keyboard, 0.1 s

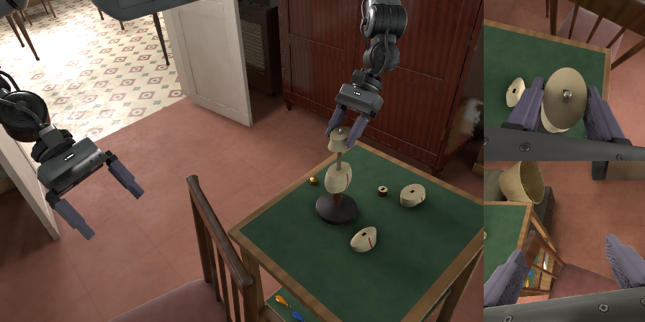R -269 430 424, 59 68 -43, -59 0 -81, 94. L 173 558 732, -51 72 -46, -67 0 74, 48. Base. Camera 820, -8 63 77, 99 12 0

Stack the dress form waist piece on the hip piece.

L> f18 x12
